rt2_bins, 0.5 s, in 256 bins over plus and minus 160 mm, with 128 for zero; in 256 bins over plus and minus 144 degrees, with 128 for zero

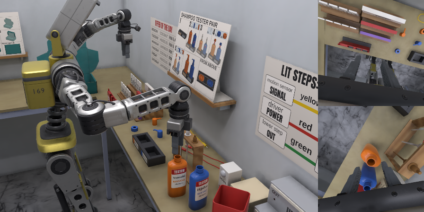R 373 -508 210, 0 0 -100, 66 75 0, 50. L 389 253 352, 0 0 -100, 7 -100 0, 48. Base. Camera -17 -1375 793, 31 86 -41, 94 -35 0

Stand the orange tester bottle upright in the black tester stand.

0 128 128 94 128 128 128 140 128 128 128 128 128 128 143 128 128 128
